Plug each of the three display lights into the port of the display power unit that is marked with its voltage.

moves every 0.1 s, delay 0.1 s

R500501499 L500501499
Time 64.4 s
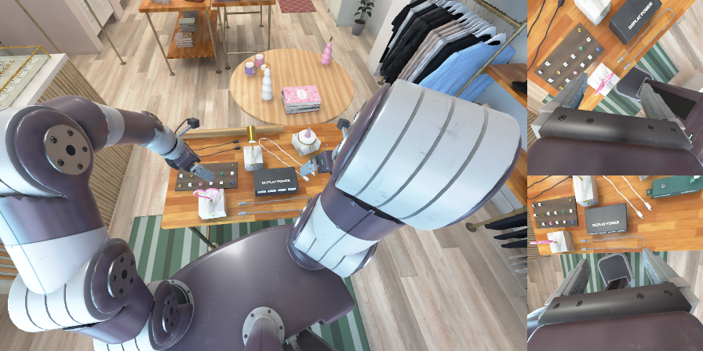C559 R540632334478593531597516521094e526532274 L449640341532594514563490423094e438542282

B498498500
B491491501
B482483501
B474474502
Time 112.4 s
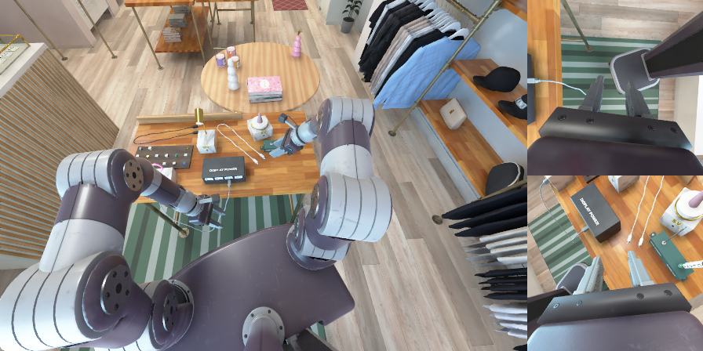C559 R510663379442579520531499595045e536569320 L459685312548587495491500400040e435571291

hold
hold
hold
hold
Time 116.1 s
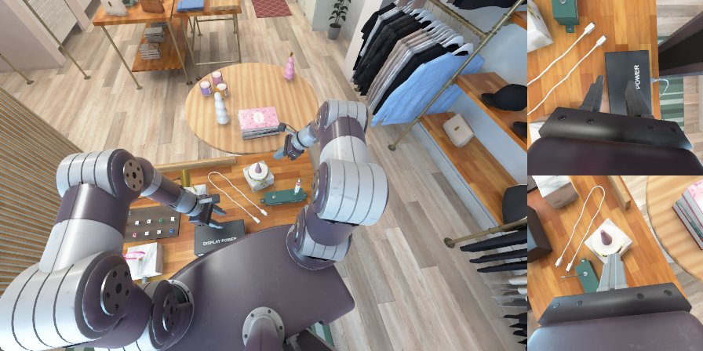C559 R511675377443582509513498599000e537575326 L459685311548588496491500400040e435571291

R503542493499486502500
R504534494498488503500
R505526496499492503500e507520515
R505519498499495502500e507512513
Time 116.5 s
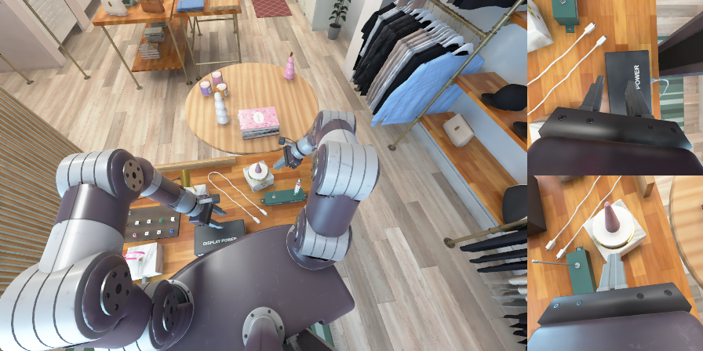C559 R512691374440580496493500600000e540590335 L459685311548588496491500400040e435571291

R503510499e504505508
Re501499502
hold
hold
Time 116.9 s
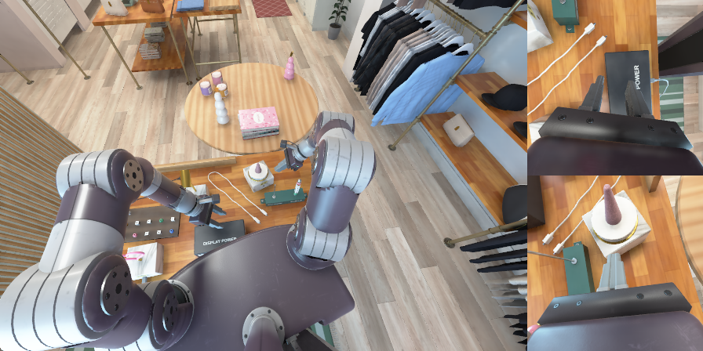C559 R514695374439579494490500600000e542594339 L459685311548588495491500400040e435571291

hold
hold
R499500499
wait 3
R500504499
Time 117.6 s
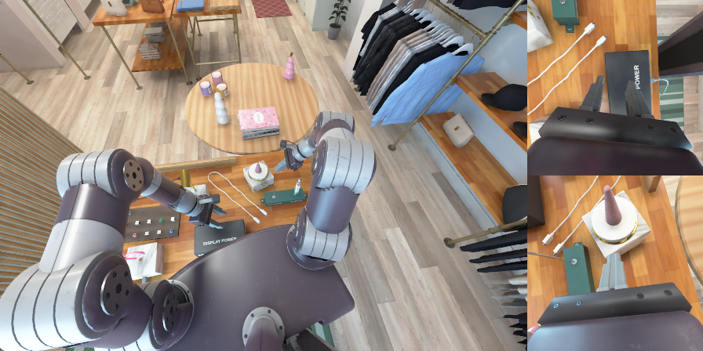C559 R513694374439579494490500600000e541594339 L459685311548588495491500400040e435571291

R501509499
R501515500
R501519500
R500520499
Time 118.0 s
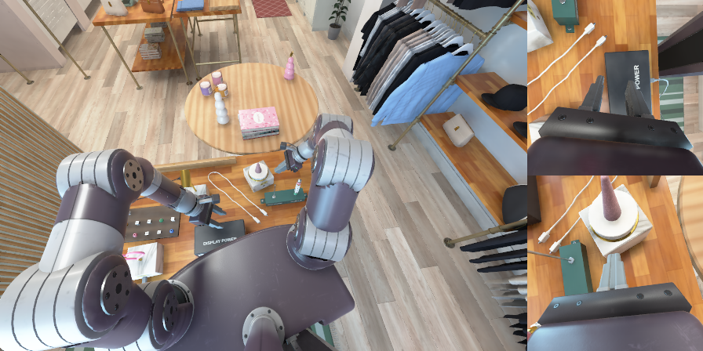C559 R514699375439579494490500600000e542597340 L459685311548588496491500400040e435571291

R499519498
R497515497
R495510496501500500500
R491504496
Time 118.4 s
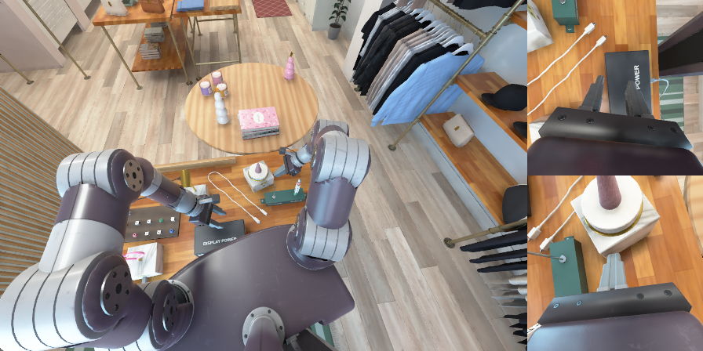C559 R513706374439579494490500600000e542603341 L459685311548588495491500400040e435571291

R488502495
R486501494
R483502493
R480502492
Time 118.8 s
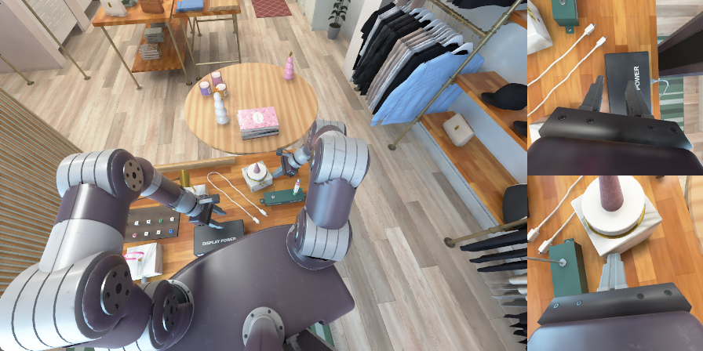C559 R509706373439579495490499600000e539603341 L459685311548588495491500400040e434571291

R478502492
R477503492
R478503494
R481503495
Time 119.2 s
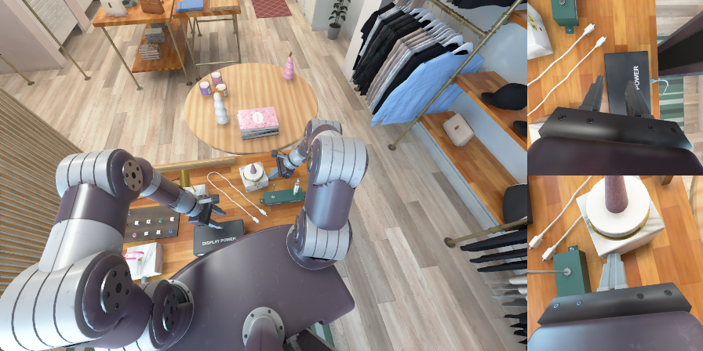C559 R504706371440580494490499599000e535602340 L458685311548588496491500400040e433571291

R483503496
hold
hold
hold
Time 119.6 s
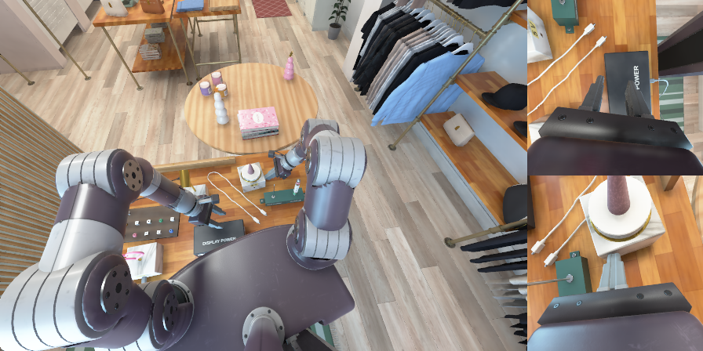C559 R502705371439579494489500599000e534601340 L458685311548588496491500400040e434571291

hold
hold
R501504500 L507501502500503500505
R507503501 L515500505500506500500
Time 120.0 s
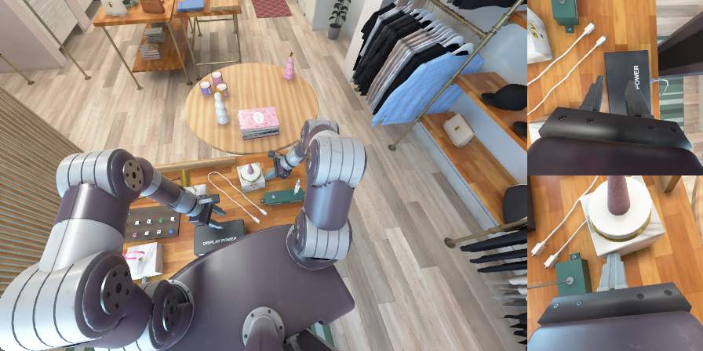C559 R502705371439579494490500599000e534601340 L459685312548588496491500400040e434571291

R507495502 L525502508500510500500
R505484501500501500500 L533505509501513500500
R504474502500503500500 L539508510501515500500
R504469505500505500500 L541510511501516500500
